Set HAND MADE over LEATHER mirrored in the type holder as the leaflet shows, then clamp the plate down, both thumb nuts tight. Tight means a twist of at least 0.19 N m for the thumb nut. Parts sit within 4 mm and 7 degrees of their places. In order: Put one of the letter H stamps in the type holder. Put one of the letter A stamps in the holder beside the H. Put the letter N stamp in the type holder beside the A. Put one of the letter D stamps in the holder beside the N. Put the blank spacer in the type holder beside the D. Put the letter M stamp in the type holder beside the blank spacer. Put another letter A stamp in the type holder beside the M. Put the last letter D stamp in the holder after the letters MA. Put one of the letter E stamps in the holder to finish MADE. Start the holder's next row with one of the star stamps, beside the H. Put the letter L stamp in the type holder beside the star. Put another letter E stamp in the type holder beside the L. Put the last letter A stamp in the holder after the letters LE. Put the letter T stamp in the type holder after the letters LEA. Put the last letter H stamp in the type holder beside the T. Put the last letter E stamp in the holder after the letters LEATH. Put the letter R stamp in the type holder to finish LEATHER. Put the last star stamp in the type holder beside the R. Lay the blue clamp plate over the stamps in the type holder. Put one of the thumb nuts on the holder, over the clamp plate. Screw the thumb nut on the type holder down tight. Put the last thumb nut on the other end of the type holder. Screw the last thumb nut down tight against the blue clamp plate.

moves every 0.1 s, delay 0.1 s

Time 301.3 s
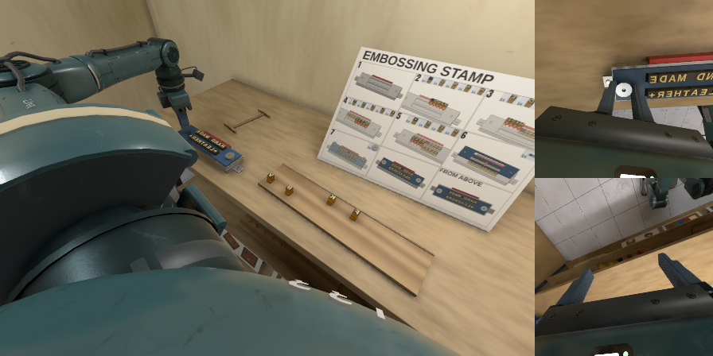C546 R610550193500600501434499576110e578514127 L435601400500600499554499416026e409540330 E549547

L500500500500544500500
L500500500500551500500
L500500500500551500500
L500500500500552499500
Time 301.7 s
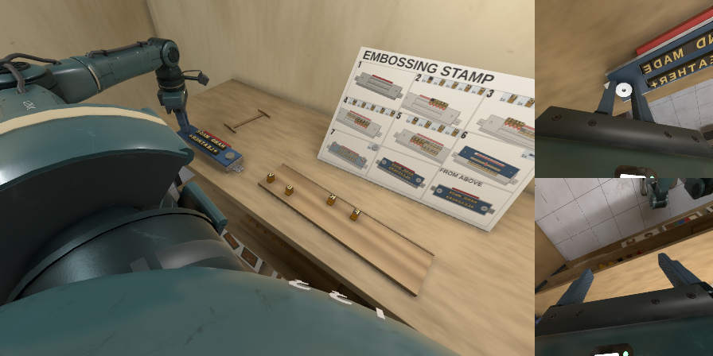C546 R610550193500600501435499576110e578514127 L435601400499600499506499400026e409540330 E549547

L500500500500552499500
L500500501500552500500e501502500
L500500501500552500500
L500500501499552500500
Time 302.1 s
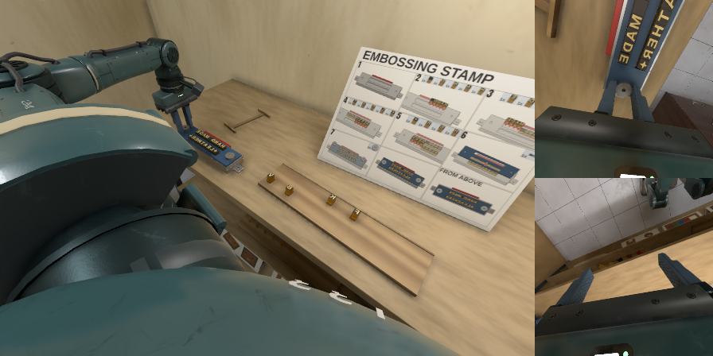C546 R610550193500600501434499576110e578514127 L435601400499600500434499425026e409540330 E549547

L500500501499551500500
L500500501500551500500
L500500501500552500500
L500500501500552499500e501502499
